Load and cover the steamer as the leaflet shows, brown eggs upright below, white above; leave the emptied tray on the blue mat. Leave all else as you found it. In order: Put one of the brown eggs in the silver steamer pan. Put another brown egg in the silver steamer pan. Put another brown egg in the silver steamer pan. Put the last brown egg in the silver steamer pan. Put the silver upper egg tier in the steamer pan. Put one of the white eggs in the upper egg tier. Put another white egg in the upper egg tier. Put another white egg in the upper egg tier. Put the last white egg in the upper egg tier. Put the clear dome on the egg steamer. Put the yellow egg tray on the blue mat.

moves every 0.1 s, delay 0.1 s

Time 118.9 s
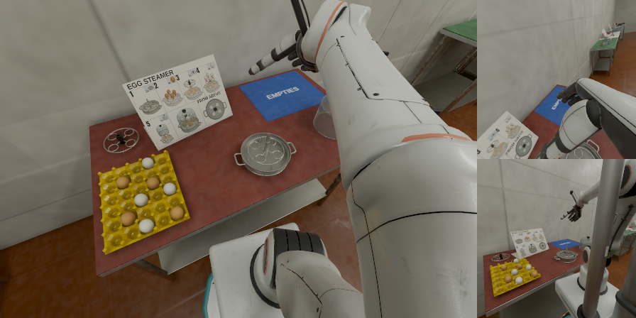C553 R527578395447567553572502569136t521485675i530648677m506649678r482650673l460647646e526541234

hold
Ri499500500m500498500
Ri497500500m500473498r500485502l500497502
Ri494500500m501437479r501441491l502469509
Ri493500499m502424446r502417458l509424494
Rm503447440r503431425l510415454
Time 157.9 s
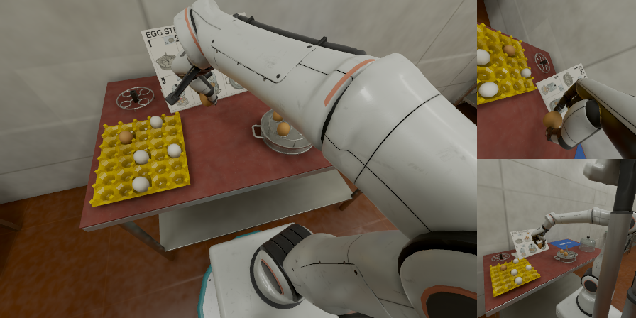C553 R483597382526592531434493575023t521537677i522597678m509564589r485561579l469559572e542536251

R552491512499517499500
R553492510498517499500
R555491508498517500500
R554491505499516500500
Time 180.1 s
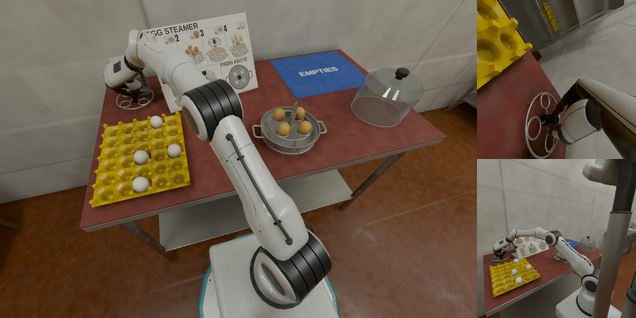C553 R389633434489586550401496485005t521547676i522586678m509562604r486557592l470556584e489570328

Rt501513496m500500495r500500496l501501496
Ri502488496m500500495r500500496l501501496
Rt501513496m500500496r499500496
Rm500500496r499501496l500501497
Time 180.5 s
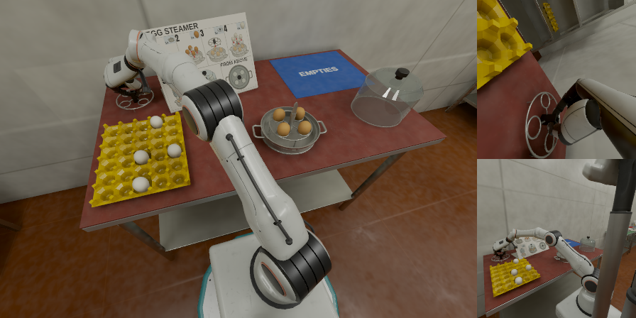C553 R389633434489586550401496485004t522548676i523585677m509562597r486557587l470557578e489570328

Rm500500496r500501496l500501497
hold
Rm500500496r500501496l500501497
hold
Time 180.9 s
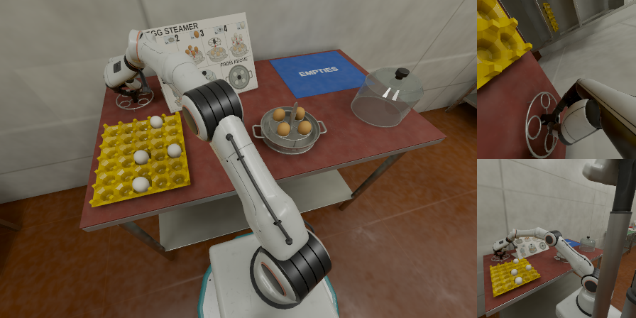C553 R389633434489586550401496485004t522549676i523586677m509562593r486558582l470558575e489570328

Rm500501497r499501497l500501498
hold
R501497499499501501500m500502498r499502499
R501487499499502501500
R501474499500503500500
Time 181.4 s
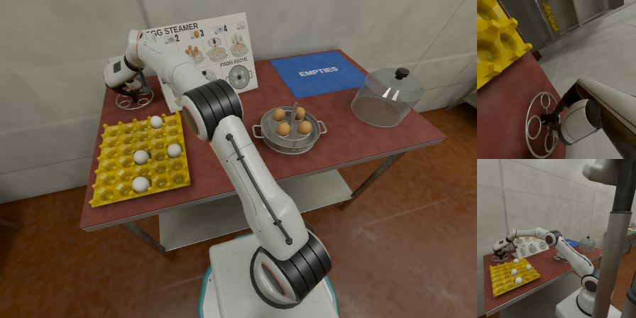C553 R389633434489586549401495486005t522549676i523586677m509564589r485560580l469559573e489569328

R502461494501507500500
R503456487500510500500
R506463473500511500500
R510478460500512499500
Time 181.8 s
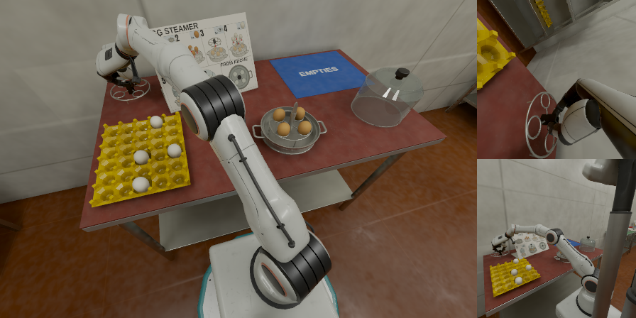C553 R390617430494586550400495497005t522549676i523586677m510564589r485560580l469559573e491560320

R513487452500512499500
R514489448500512499500
R519489449500513499500
R524489453500514499500
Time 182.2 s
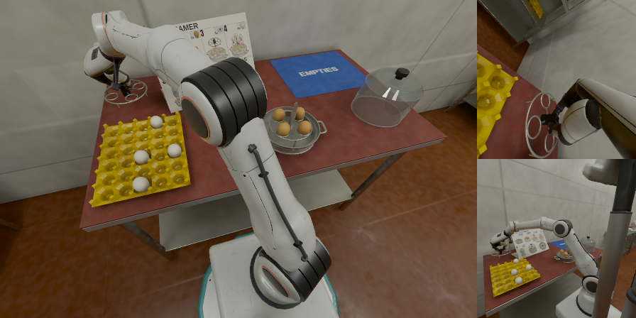C553 R396611410504586551401495516005t522549676i523586677m510564589r485560580l469559573e500544301

R532489460500514499500
R540489466499515499500
R546489477499515498500
R550489486499514498500
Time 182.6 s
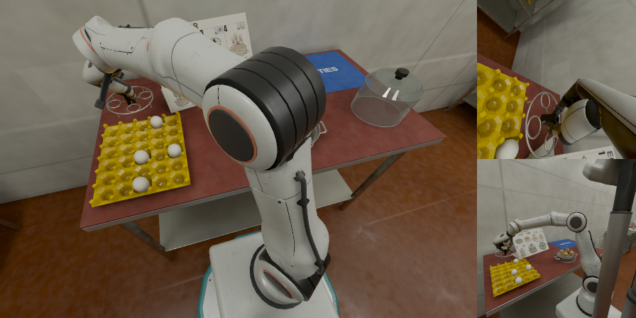C553 R411607395514586549407494536005t522549676i523586677m510564589r485560580l469559573e513536287

R553491492499513498500
R554491495499513498500
R554491497499513498500
R553491497499513498500
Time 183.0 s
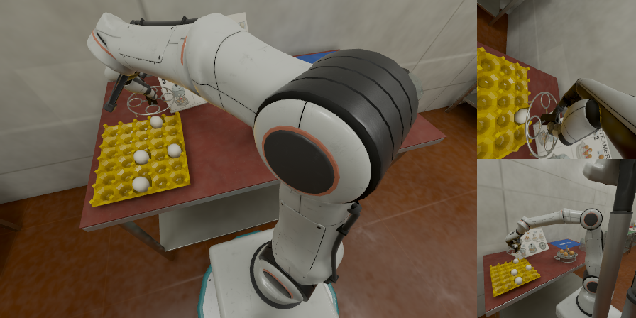C553 R433603391523586545416494554005t522549676i523586677m510564589r485560580l469559573e525533277

R554491497499513498500
R554491497499513498500
R553491497500513498500
R554491497500513498500
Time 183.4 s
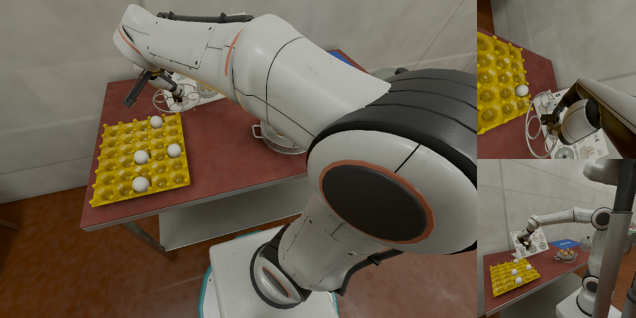C553 R457599390531586539427495568005t522549676i523586677m510564589r485560580l469559573e534533268

R554491497499513498500
R554491498499513499500
R554491498500513498500
R554492498500513498500
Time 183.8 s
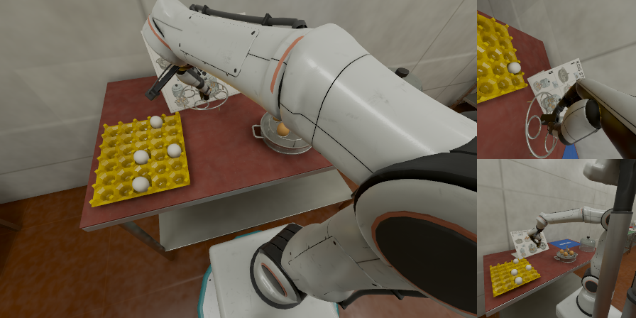C553 R480596389538587533441495581005t522549676i523586677m510564589r485560580l469559573e540534259

R554492497499513498500
R555491498499513498500
R553491498499513498500
R553492498499513498500
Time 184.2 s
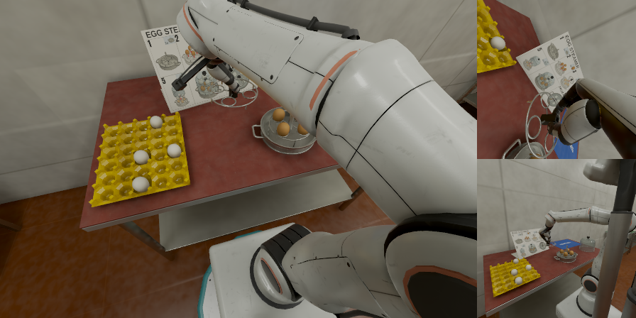C553 R503592387543587525457496590005t522549676i523586677m510564589r485560580l469559573e541536251

R554491498500513498500
R554491498500513498500
R555491497500513498500
R555492498500513498500
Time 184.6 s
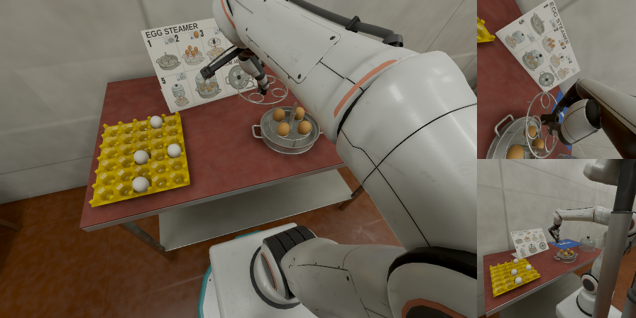C553 R526588386547587516475496597005t522549676i523586677m510564589r485560580l469559573e538537246

R551498498499513498500
R545506498499513498500
R530514499500511498500
R514518500500507498500
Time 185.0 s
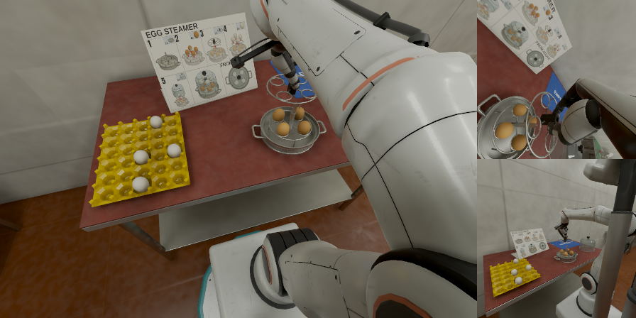C553 R546589385550587506494496600005t522549676i523586677m510564589r485560580l469559573e534536246

R504514500
R501506500500501499500
hold
hold
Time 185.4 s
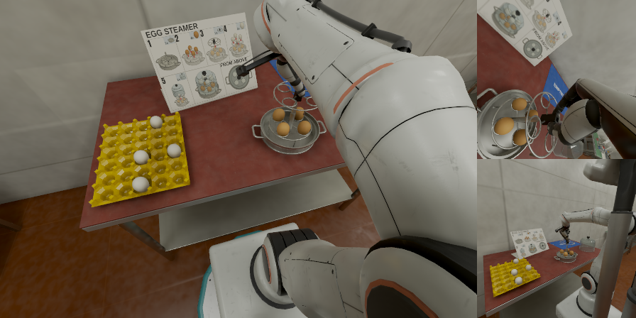C553 R548594385551586504498496600005t522549676i523586677m510564589r485560580l469559573e534536247

hold
hold
R499500500
hold
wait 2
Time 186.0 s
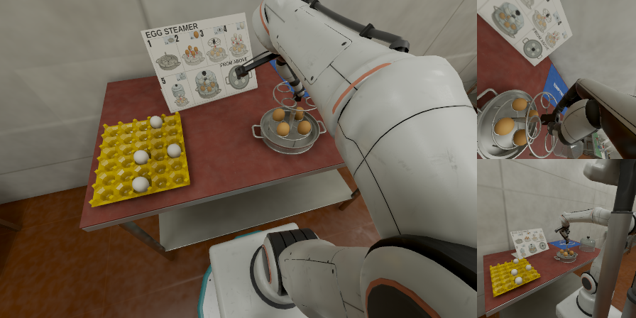C553 R548594385551586504498497600005t522549676i523586677m510564589r485560580l469559573e534536247

R501503500500499499500
R501507500501497499500
R501508500
R501508500
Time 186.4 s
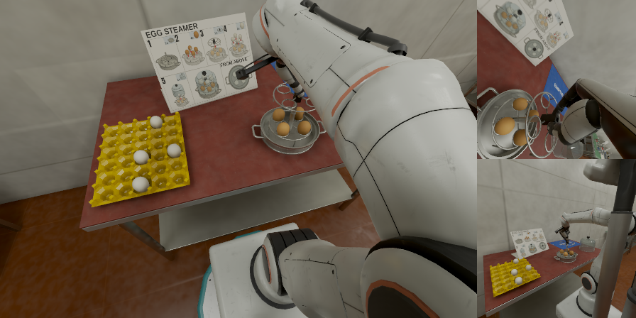C553 R548596385552585506496496600005t522549676i523586677m510564589r485560580l469559573e534536246

R500508500
R500509500
R500510499
R501511499
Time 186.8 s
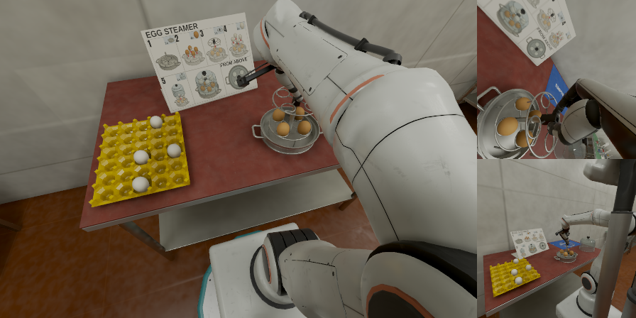C553 R548600385552585506496496600005t522549676i523586677m510564589r485560580l469559573e534536246

R500511500
R500512500
R500512500
R500511500
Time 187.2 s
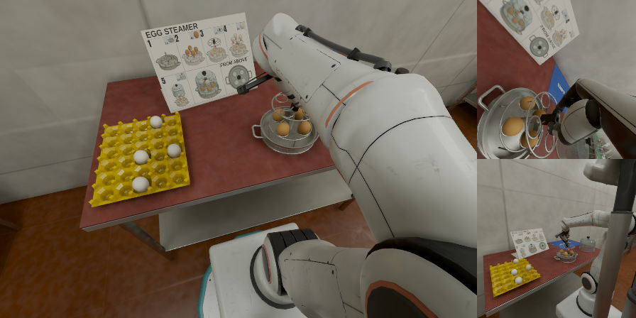C553 R548605385552585506496496600005t522549676i523586677m510564589r485560580l469559573e534536247

R500507499
hold
hold
Rt501509498i501490497
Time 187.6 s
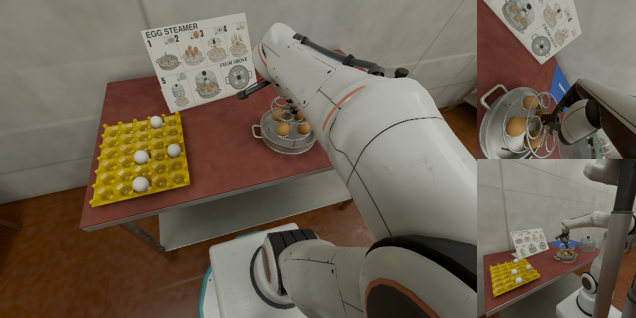C553 R548607385552585506496495600005t521549676i522586677m510564589r485560580l469559573e534536247

R501501500t500503499i500497499
Rt500499500i500501500
Rt500499500i500501500
Rt500498500i500502500
Rt500498500i500502500
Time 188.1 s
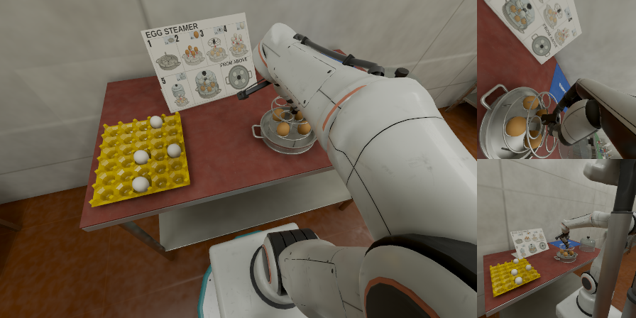C553 R548608385552585506496496600008t521547676i522588677m510564589r485560580l469559573e534536247

Rt501493500i500506500m500499502r500499502l500499502
Rt500492500i499507500m500501505r500498506l500500504
R500499500t500493501m499500507r500499505l501497507
R500497500t500496501m499498511r500498509l501499505
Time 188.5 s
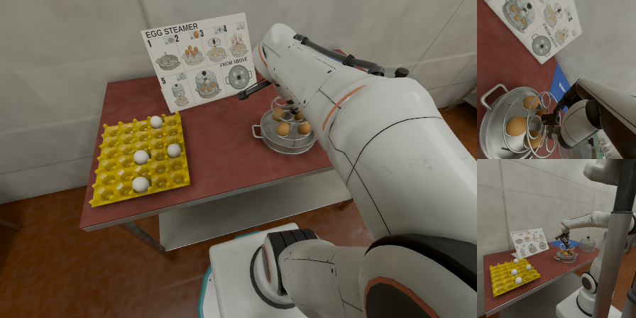C553 R548608385552585506496496600020t521539676i521595677m509564594r485559585l469558577e534536247

R500487501500498500500t500492501i500506501l502497505
R499477503500494500500t500491500i500508501m500501505r500499506l501498504
R492475504501489499500m500500503l501499504
R482481504501485499500m500500503r500500502
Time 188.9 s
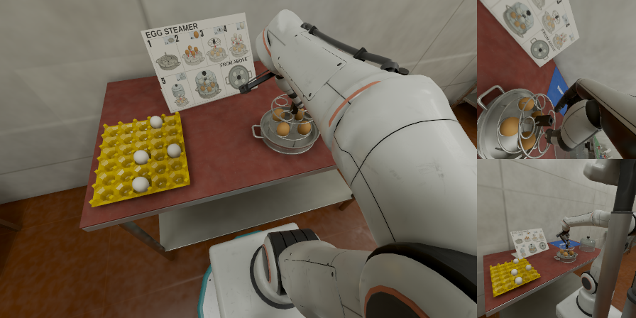C553 R547600386552585511486495599032t521530677i522604678m509563602r486557593l470555583e534537245

R469493502500482499500
R459504500500481499500m500500502
R456510499501481499500
R455510498501481499500
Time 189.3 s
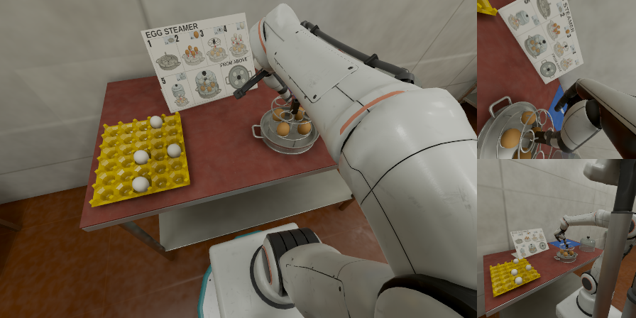C553 R531600388549583526460496591033t521529677i521604678m509562605r486557594l470555584e537538242

R455510498501481500500
R456510498500481500500
R457510496500481500500
R457510494500481500500
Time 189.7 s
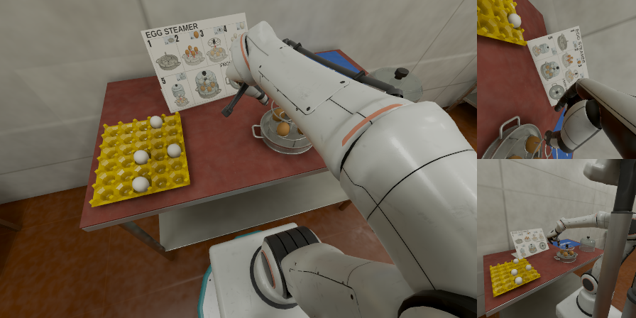C553 R511603387542581540435497576033t521529677i521605678m509562605r486557594l470555584e541538242

R459510491500481501500
R459511489500481501500
R460510487500481500500
R461510485500481500500
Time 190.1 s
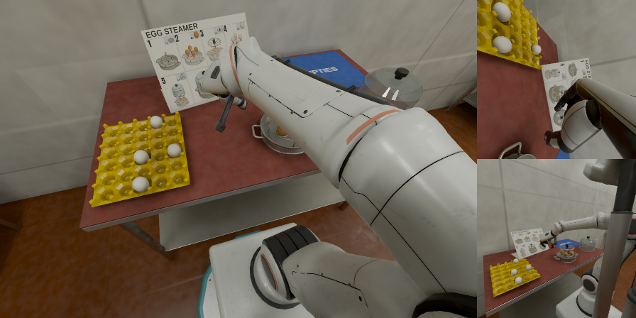C553 R493607384531580551417498555033t521529677i521605678m509562605r486557594l470555584e543538243

R461511483500481500500
R462510481500481500500
R464510478500481500500
R464511475499481500500
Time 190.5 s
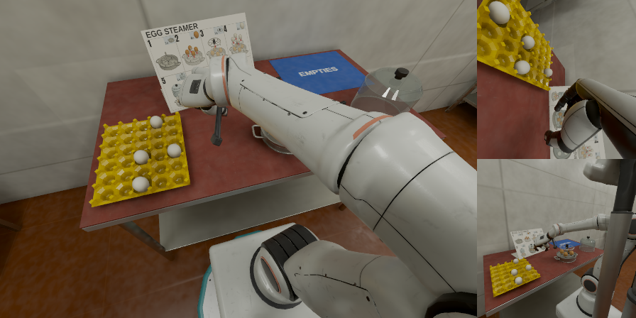C553 R476611376518579559405500530033t521529677i521605678m509562605r486557594l470555584e546538244

R464510474499481500500
R465510474499481500500
R465510473499480500500
R466510474499481500500
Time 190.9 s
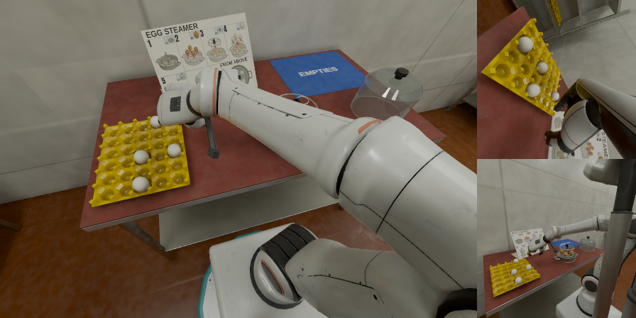C553 R460615365502578562400502502033t521529677i521605678m509562605r486557594l470555584e548538246

R467511475499481500500
R472512477499482500500
R484513483499486500500
R495513490499491500500
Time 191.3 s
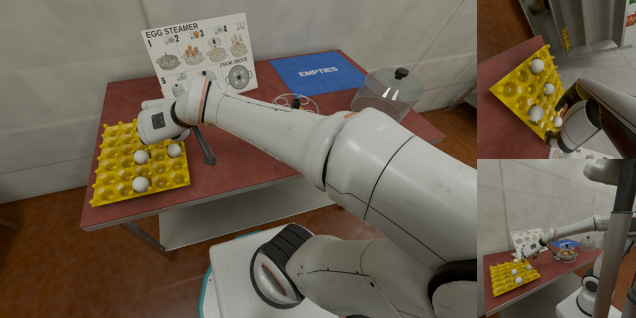C553 R448620356489578561403504477033t521529677i521605678m509562605r486557594l470555584e547537251

R500509496499495501500
hold
hold
hold
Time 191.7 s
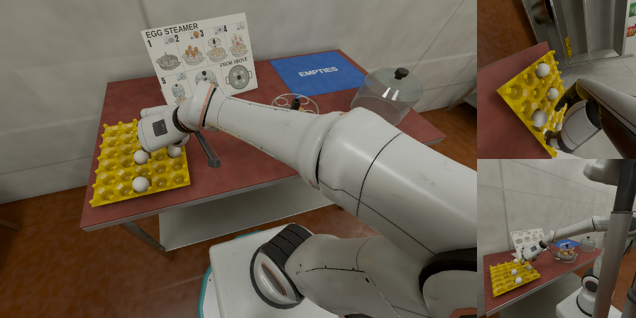C553 R447623355485578560404503473033t521529677i521605678m509562605r486557594l470555584e546536251

R501508500
R501516501500500499500
R501520501
R500518500t501503500i500496500
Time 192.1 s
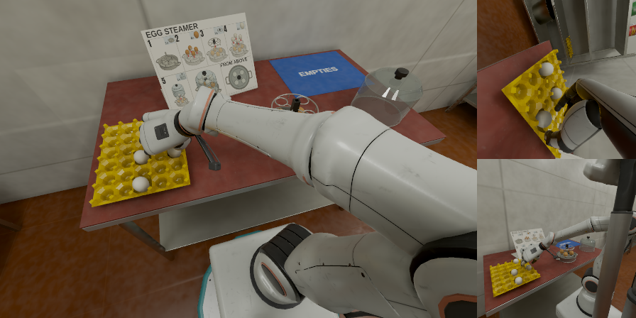C553 R447628355486579560404504473033t521529677i521605678m509562605r486557594l470555584e545536253

R501517499t501509500i500493500
R501513499t501510500
R501507500t500504500i500493499
Rt500499500i500497499
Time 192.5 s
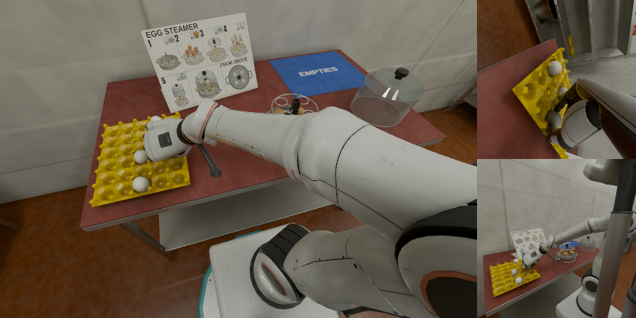C553 R447634355486579560404504473023t521536677i522598678m509562605r486557594l470555584e543535255

Rt500503499i500494499m500500498r500500498l500500499
Rt501509498i501492498m500499495r500500496l501500496
Rt501510498i501491498r500500496
Rt501510498i501490498m500500495r500500496l501501496
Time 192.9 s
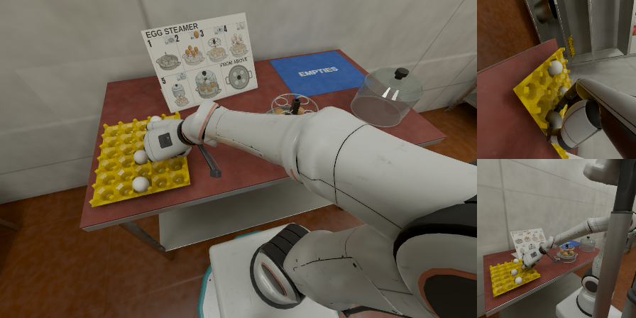C553 R447634355486579560404504473022t521536676i522596678m509561601r486557590l470556581e543535255

Rm500500495r500500496l501501496
Rr500501496
Ri501491498m500500496r500501496l500501497
Rm500500496r500501496l500501497
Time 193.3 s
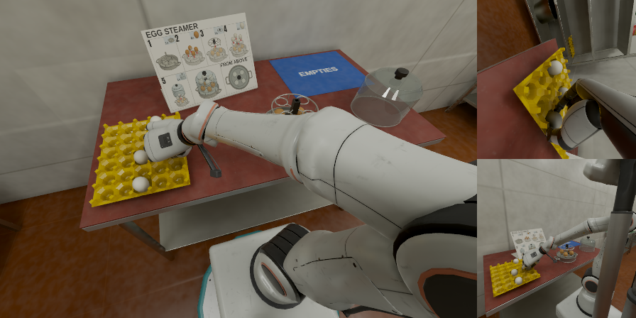C553 R447634355486579560404503473022t522536676i522596678m509561596r486557585l470557577e543535255

R500498500
R500489500m500501496r500501497l500501497
R500478501
R501466506499502501500r499502498l500501498
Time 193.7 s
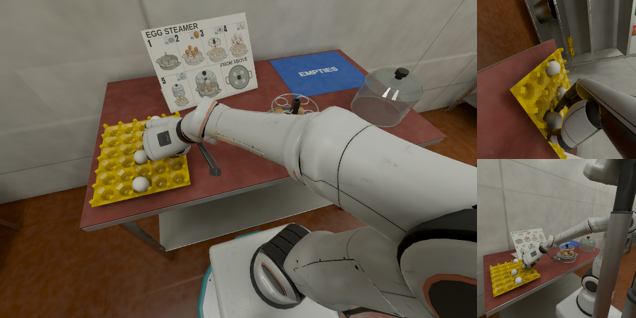C553 R447629355486578560404503473022t522536676i522596678m509562591r486558581l469558573e544535254

R504461511498503501500m500502498l500501499
R520468516497504500500
R537477519497505499500r500502499
R545482520497505500500
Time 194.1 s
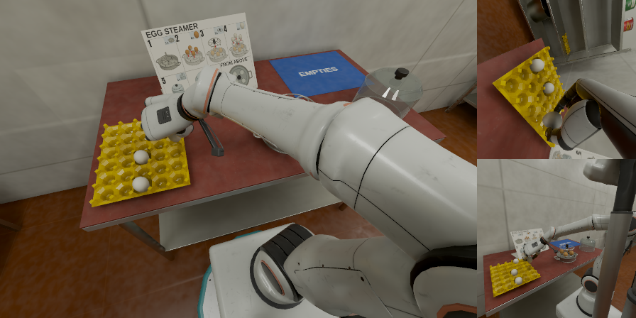C553 R455616361488581558402502478023t522536676i522596678m509564589r486560580l469559572e544537249

R547485520496505500500
R547486520496505499500
R548486519497506498500
R550485517497506498500
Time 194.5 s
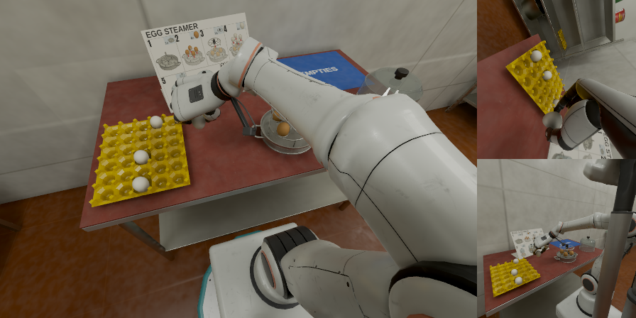C553 R475609369491583555401500485023t522536676i522596678m509564589r486561580l469559572e538537245

R549485515496506499500
R550486513496506499500
R551487511496505498500
R550486508496505498500
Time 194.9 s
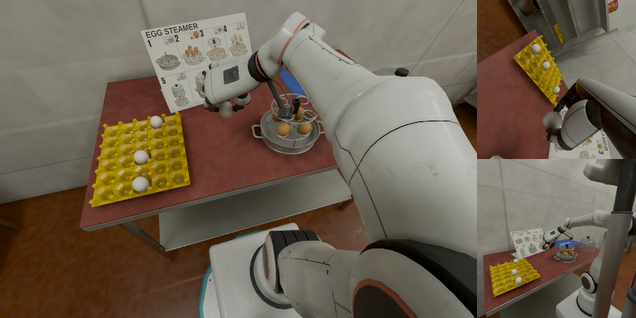C553 R497603374494586551400499492023t522536676i522596678m509564589r486561580l469559572e531536247

R550486507496506498500
R551486505496505498500
R551487504496505499500
R552487503497505499500
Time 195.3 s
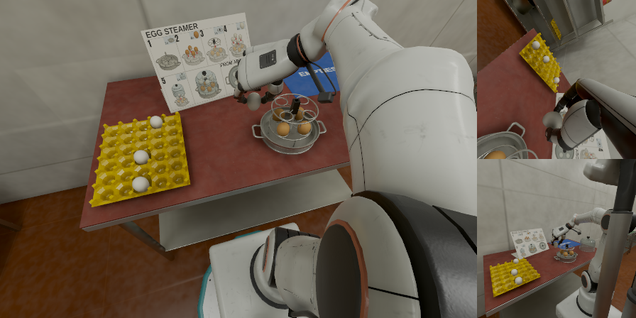C553 R519597376498588547400498499023t522536676i522596678m509564589r486561580l469559572e526535252

R551489502496505498500
R545499499496505498500
R537511496497505499500
R521517495498503499500
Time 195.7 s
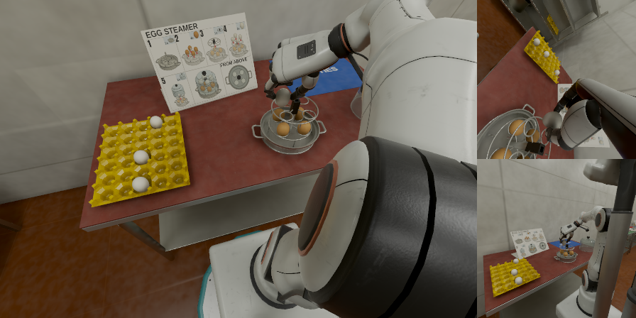C553 R538596375501590543400498506023t522536676i522596678m509564589r486561580l469559572e525534259

R508517495
R501512497499501498500
R500504498
hold
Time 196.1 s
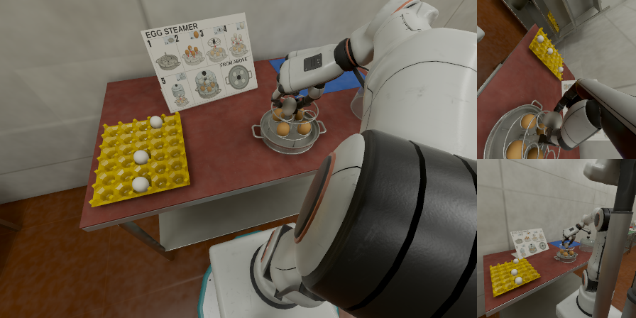C553 R540601374502591542400499507023t522536676i522596678m509564589r486561580l469559572e525534259

hold
R500505500501500499500
R500511500503500499500
R499512500503500499500
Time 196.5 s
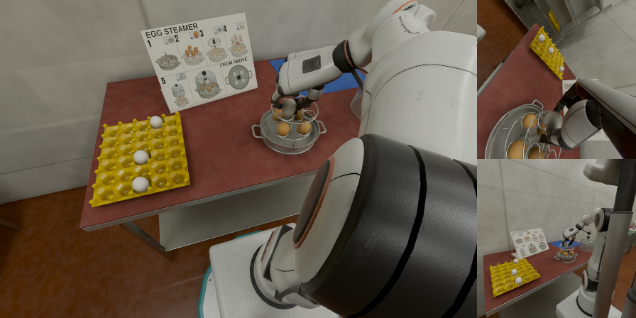C553 R540603374503590544400500507023t522536676i522596678m509564589r486561580l469559572e524534258

R500509500
R500508500
R500508500t501508499i501494499
R500506500t500503500i500498500
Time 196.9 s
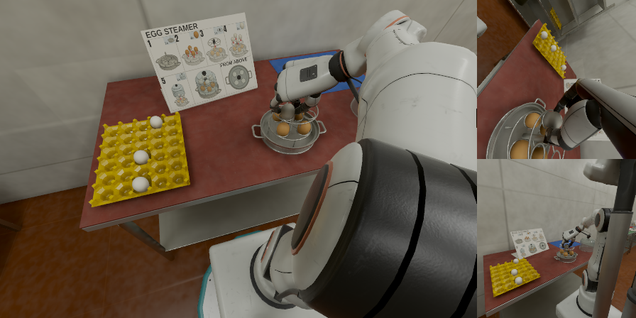C553 R540607374504589545400501507023t522536676i522596678m509564589r486561580l469559572e524534257

Rt500499500i500501500
Rt500499500i500501500
Rt500498500i500502500
Rt500498500i500502500
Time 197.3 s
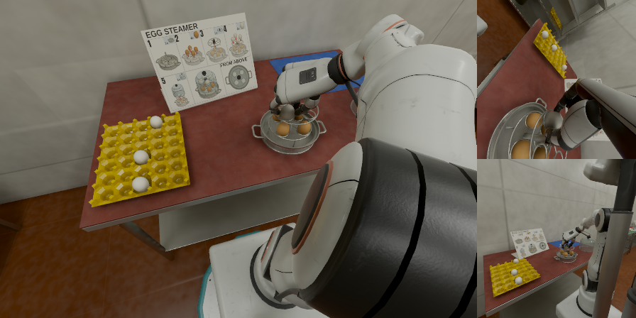C553 R540608374504589545400501507026t521534677i522598678m509564589r486561580l469559572e524534258

Rt500495500i500505500m500499503r500499502l500499502
Rt500496500m500499508r500500505
Ri500503500m500499508r500499506l501497507
R500498500t500499500i500502500m500500509r500495506l501499504
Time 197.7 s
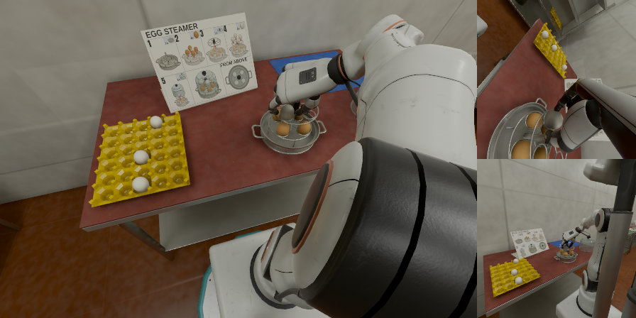C553 R540608374504589545400501507032t521530677i522603678m509563596r486560584l469558576e524534258

R500488499t500499500m500499508r500496506l501498507
R500476499501499500500m500499507r500499507l501499506
R499462500
R494457501501498500500r500500503
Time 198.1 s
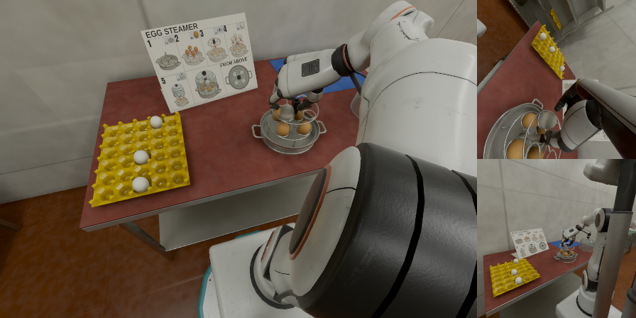C553 R540599374504589546400501506033t521529677i522604678m509562605r486557593l470556584e524534256

R476469503502497500500r500500501
R459489506503496500500l500500501
R450504507503496500500
R447511506504496501500
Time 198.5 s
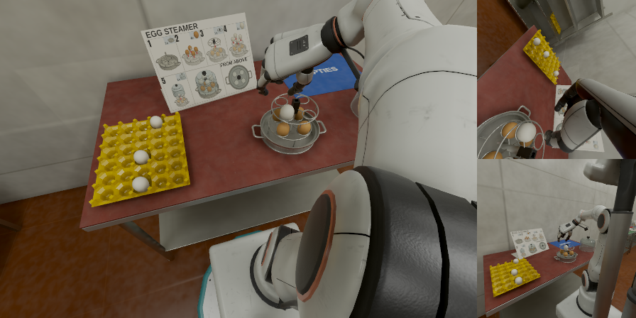C553 R525591376502587549400502501033t521529677i522604678m509562605r486557594l469556585e525535252

R446514506504495502500
R447515506504495502500
R448515506504495502500
R446515505505495502500
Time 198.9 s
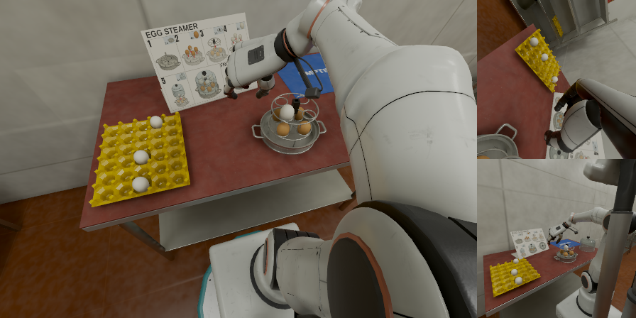C553 R502598380499585552400502495033t521529677i522604678m509562605r486557594l469556585e530535250

R446515505505495502500
R447514506504495502500
R447515506504495502500
R448515506504495502500
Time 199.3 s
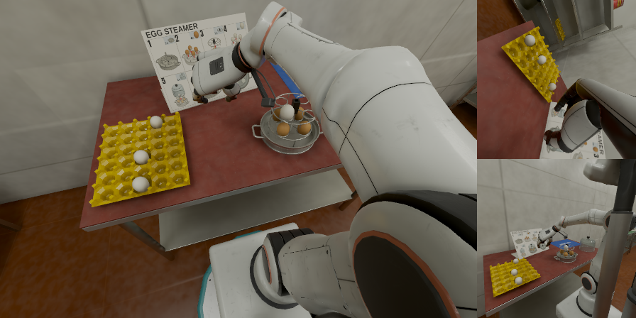C553 R479604383496583556401502489033t521529677i522604678m509562605r486557594l469556585e534534255

R446516505504495502500
R447515505505495502500
R448514505505495502500
R449514506504495503500
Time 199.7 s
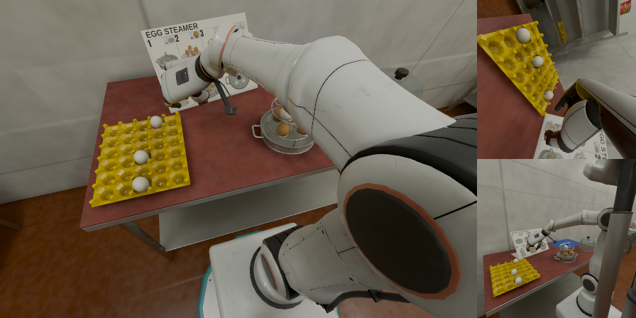C553 R456610386492580560402503483033t521529677i522604678m509562605r486557594l469556585e534533265

R447515506504495503500
R447516506504495502500
R449515505504495502500
R456514504504496502500
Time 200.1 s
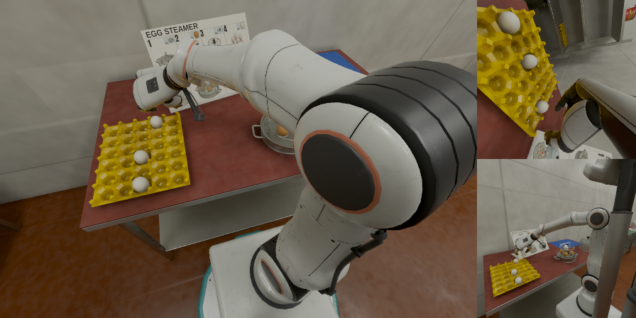C553 R433617389487577563403503477033t521529677i522604678m509562605r486557594l469556585e527533278

R469516502503496502500
R485516501502497502500
R495510500
R500503499501499501500
